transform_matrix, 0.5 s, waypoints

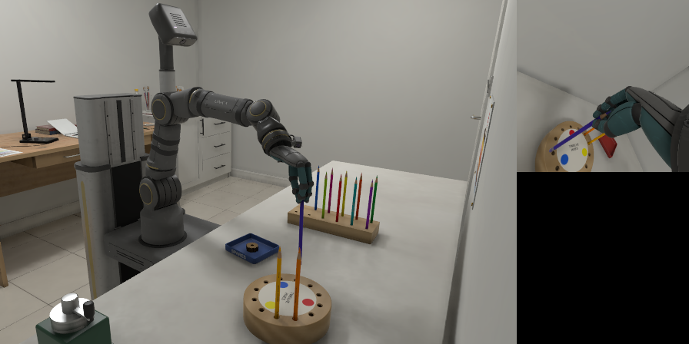R 581 -92 997, 28 -18 -94, 81 -49 33, 0, tips 13 33 103, 20 46 105, 5 43 105. Base. Camera 891 -728 1252, -52 80 -28, 83 55 3
matrix: 0.524 0.806 0.276 0.581 0.852 -0.493 -0.177 -0.092 -0.007 0.328 -0.945 0.997; gripper: 0.000; thumb: 0.013 0.033 0.103; index: 0.020 0.046 0.105; middle: 0.005 0.043 0.105
base: 0.000 0.000 0.000

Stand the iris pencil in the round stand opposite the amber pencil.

matrix: 0.532 0.804 0.265 0.590 0.847 -0.502 -0.177 -0.114 -0.010 0.318 -0.948 0.979; thumb: 0.013 0.036 0.103; index: 0.019 0.044 0.104; middle: 0.006 0.042 0.104
